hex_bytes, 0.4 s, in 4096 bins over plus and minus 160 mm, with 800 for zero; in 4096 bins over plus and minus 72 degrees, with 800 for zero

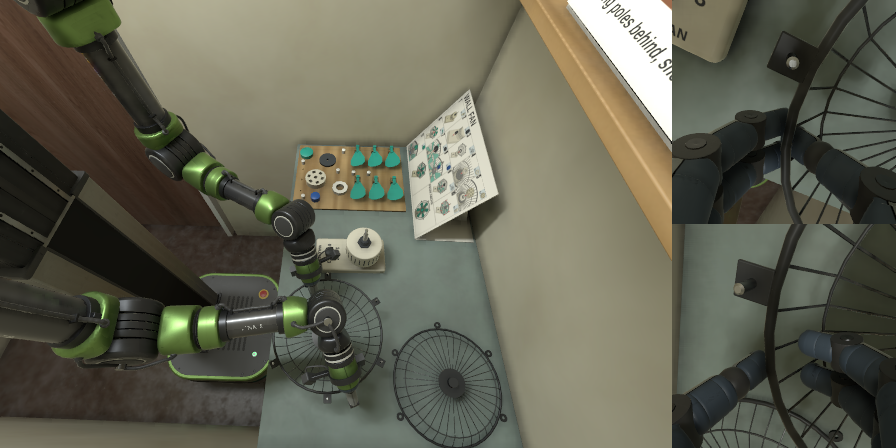R 26 784 32, 9 97 -24, -34 25 91, 16, tips 0 -16 145, 12 17 146, -12 17 146. L -67 786 279, 0 100 0, 35 0 -94, 0, tips 0 7 145, 12 -2 146, -12 -1 146. Base. Camera 877, 0 86 51, 100 0 0

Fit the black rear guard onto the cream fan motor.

7458856DB800800800FE38008008008008008008008008008CA735702800800800FFF8007E97F98008008008008047F4800800800
